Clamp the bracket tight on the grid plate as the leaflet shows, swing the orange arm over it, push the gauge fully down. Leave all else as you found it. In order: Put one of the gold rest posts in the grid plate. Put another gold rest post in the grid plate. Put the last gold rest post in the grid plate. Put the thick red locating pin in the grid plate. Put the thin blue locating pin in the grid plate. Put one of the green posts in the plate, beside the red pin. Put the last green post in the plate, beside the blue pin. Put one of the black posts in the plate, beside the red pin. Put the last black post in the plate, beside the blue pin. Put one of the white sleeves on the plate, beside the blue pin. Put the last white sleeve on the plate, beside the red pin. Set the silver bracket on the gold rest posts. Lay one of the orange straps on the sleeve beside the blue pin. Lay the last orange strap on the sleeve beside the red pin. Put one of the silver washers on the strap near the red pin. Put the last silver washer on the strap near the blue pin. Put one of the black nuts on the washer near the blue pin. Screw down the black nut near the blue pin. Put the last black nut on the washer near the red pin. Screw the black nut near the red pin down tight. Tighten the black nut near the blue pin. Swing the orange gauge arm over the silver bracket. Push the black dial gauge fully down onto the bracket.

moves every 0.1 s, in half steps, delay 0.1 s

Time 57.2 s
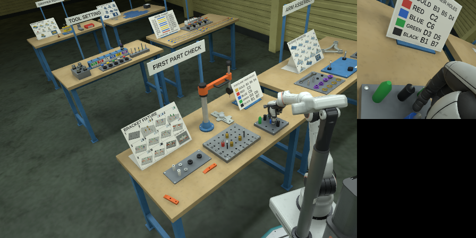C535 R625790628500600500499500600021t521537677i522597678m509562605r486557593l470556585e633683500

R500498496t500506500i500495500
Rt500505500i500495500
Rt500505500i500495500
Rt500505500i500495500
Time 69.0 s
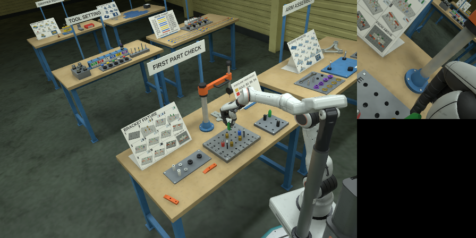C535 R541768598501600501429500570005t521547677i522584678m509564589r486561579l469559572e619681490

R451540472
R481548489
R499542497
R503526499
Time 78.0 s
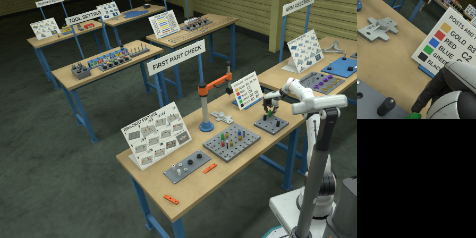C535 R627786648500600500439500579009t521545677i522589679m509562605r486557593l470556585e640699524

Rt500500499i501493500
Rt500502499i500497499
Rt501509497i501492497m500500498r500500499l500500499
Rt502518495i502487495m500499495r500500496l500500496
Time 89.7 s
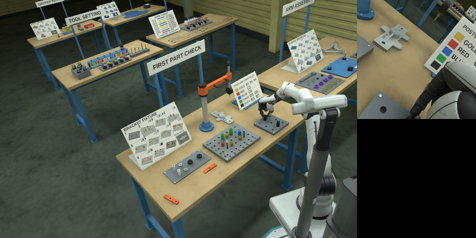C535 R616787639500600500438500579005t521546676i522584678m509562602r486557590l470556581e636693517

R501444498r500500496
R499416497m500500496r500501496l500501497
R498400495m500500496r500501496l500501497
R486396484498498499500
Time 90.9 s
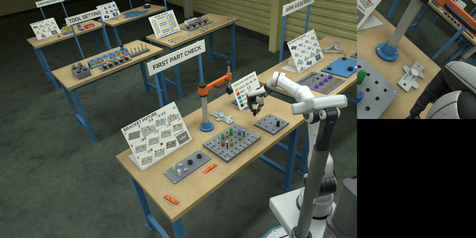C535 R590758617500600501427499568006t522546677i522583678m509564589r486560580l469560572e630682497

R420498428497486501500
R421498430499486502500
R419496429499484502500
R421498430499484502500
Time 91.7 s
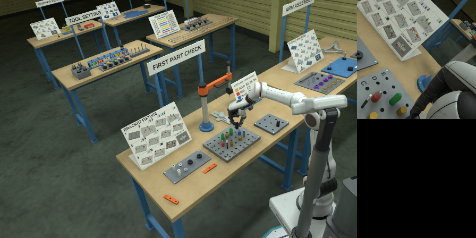C535 R552758585501600500413500549006t522546677i522583678m509564589r486560580l469560572e626677480

R422498431499486502500
R422506431499486502500
R425518435499486502500
R446548451499490502500
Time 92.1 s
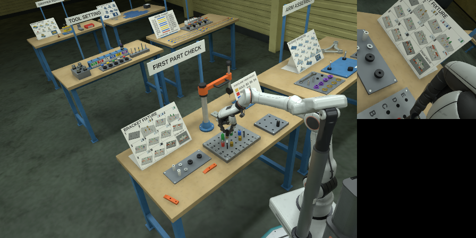C535 R535760570501600501408501540006t522546677i522583678m509564589r486560580l469560572e625677477

R467576471498494504500
R488580488
R499568497
R504546502
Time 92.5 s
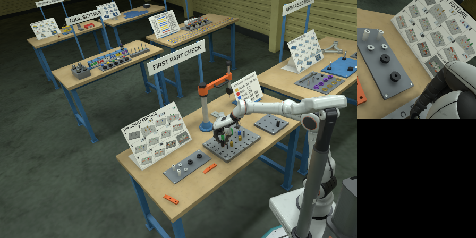C535 R530776566500600500407500537006t522546677i522583678m509564589r486560580l469560572e622678480

R504532502
R504514500
hold
hold
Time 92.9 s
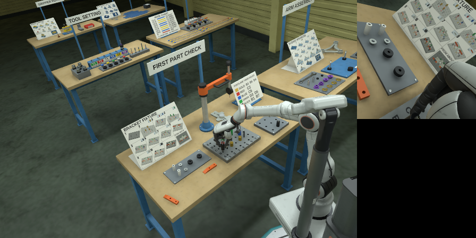C535 R530781566500600500407500538006t522546677i522583678m509564589r486560580l469560572e621678482

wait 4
R503496499
hold
hold
hold
R502498501
R502502501
R502504501
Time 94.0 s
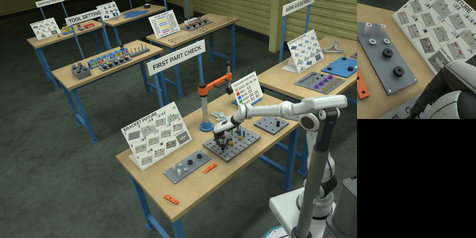C535 R530780567500600500407500538006t522546677i522583678m509564589r486560580l469560572e621678482

R502504501
R502504501
R503506499
R503508499
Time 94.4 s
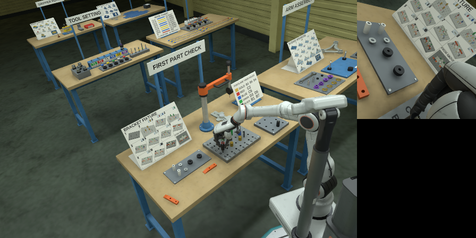C535 R530782567500600500407500538006t522546677i522583678m509564589r486560580l469560572e620679482

R503508499
R503510499
R503510499
R503508499
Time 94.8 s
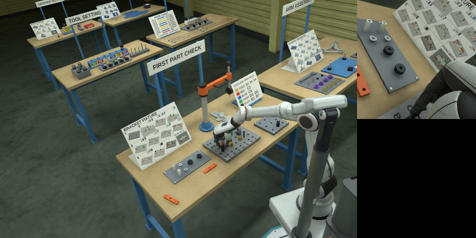C535 R530784567500600500407500538006t522546677i522583678m509564589r486560580l469560572e620679483

R503508499
R503508499
R501506498
R503498499
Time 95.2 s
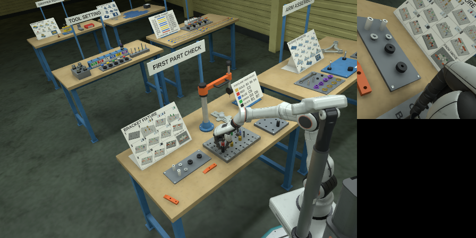C535 R530786567500600500407500538006t522546677i522583678m509564589r486560580l469560572e619679484

hold
R502498501
hold
hold
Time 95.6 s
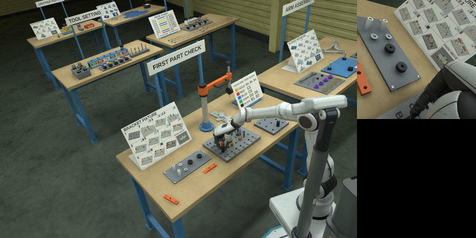C535 R530786567500600500407500538006t522546677i522583678m509564589r486560580l469560572e619679484

hold
Rt501512497i501489497
Rt500502500i500498500
Rt500499500i500501500
Rt500498500i500501500
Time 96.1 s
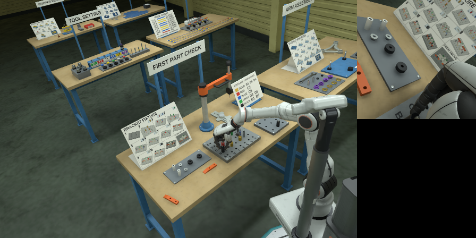C535 R530786567500600500407500538008t522545677i522585679m509564589r486560580l469560572e619679484

Ri500502499
Rt500498500i500502500
Rt500493500i499509500m500498504r500499502l501498503
Rt500491500i499511500m500499506r500499505l500498504
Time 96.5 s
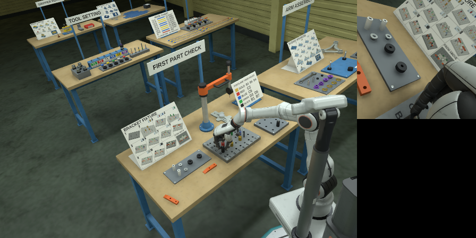C535 R530786567500600500407500538011t522543677i522587678m509564589r486560580l469560572e619679484

Rt500494500m500496508r500496507l501497508
Rt500498500m499500509r500498509l500499505
Rt500501500i500501500
Rm500502505r500501505l500500502
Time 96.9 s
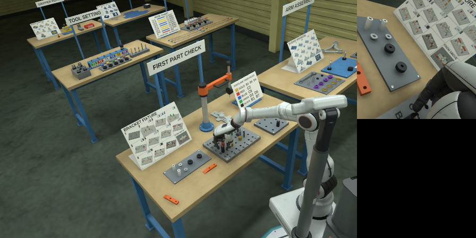C535 R530786567500600500407500538022t522535677i521597678m509561599r486557589l469557580e619679484

Rm500500503r500500503l500500502
Rm500500503r500500503l501500502
R503488499m500500503l501500502
R503466499
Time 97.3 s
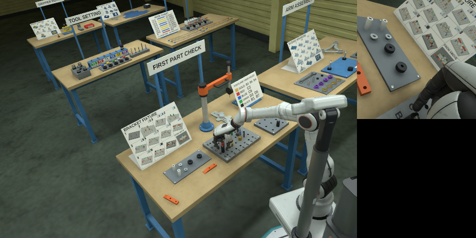C535 R530786567500600500407500538022t522536677i522597678m509561603r486557593l469557582e619679484

R506438501l500499502
R516416503500502500500
R535412515500506500500
R564440529500512500500
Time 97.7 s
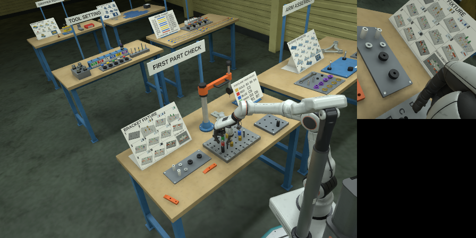C535 R532772568499600500408499539022t522536677i522597678m509561605r486557594l469556584e622678480

R589470541499516497500l501500501
R600490546499516497500
R601498549498516499500
R603500550500518500500
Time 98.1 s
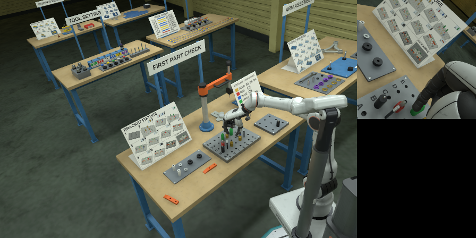C535 R553766578499600500414499550022t522536677i522597678m509561605r486557594l470556585e628677475

R602500547501518498500
R602500547500518496500
R603500548499520497500
R602500547501518498500
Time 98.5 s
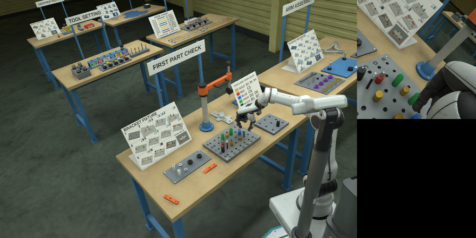C535 R572766587499600500420499560022t522536677i522597678m509561605r486557594l470556585e630677475

R603502548502518496500
R601500549500518496500
R599500548499518497500
R600500546501518498500
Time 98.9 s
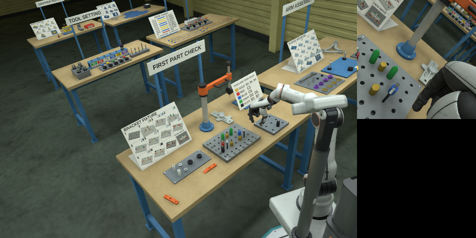C535 R593766598499600500429499571022t522536677i522597678m509561605r486557594l470556585e632677478

R600500546501518498500
R600498546501518498500
R600502546502518496500
R599506548502518496500
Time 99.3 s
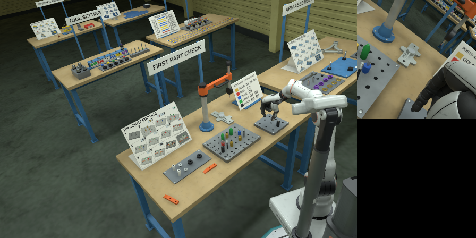C535 R615766608499600500439499579022t522536677i522597678m509561605r486557594l470556585e634678484

R590522544501518498500
R568556533501514498500
R541578520502508496500
R519578507
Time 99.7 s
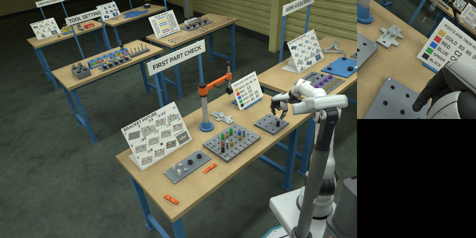C535 R632774617499600499449500586022t522536677i522597678m509561605r486557594l470556585e638680492

R504562500
R499544497
R499528497
R499512497
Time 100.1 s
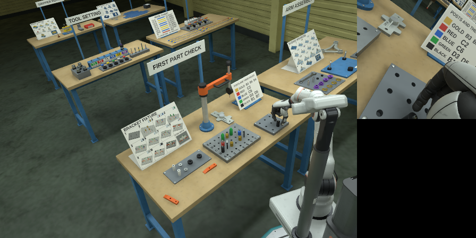C535 R633786617500600500449500586022t522536677i522597678m509561605r486557594l470556585e639682497

hold
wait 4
R499498497
hold
R499500497
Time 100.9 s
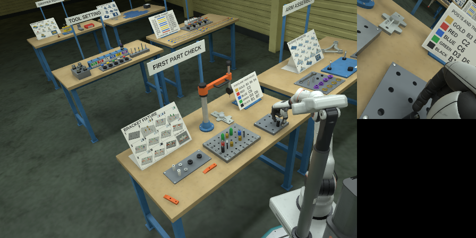C535 R633787617501600500449500586022t522536677i522597678m509561605r486557594l470556585e639682497

hold
hold
R498498499499500502500t500503500i500498500
Rt500506500i500494500
